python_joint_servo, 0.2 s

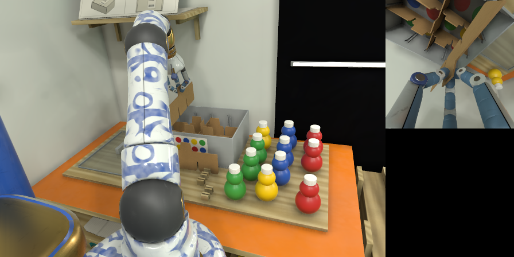R joints -26 43 -2 54 -7 65 -64, 672 245 259, 33 0 -94, -1 100 0, 0, tips 0 -9 147, 5 4 146, -6 4 146. Torso joints 578. Base. Camera -252 -242 617, 80 39 -45, 39 -92 -9
arm.servo_j([-0.446, 0.752, -0.029, 0.940, -0.128, 1.141, -1.119])
arm.gripper.move(0.000)
arm.move_thumb(0.000, -0.009, 0.147)
arm.move_index(0.005, 0.004, 0.146)
arm.move_middle(-0.006, 0.004, 0.146)
torso.move(0.578)
base.move(0.000, 0.000, 0.000)

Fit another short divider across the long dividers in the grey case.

arm.servo_j([-0.445, 0.756, -0.028, 0.941, -0.126, 1.139, -1.118])
arm.gripper.move(0.021)
arm.move_thumb(0.000, 0.013, 0.133)
arm.move_index(-0.017, -0.014, 0.126)
arm.move_middle(0.017, -0.012, 0.126)
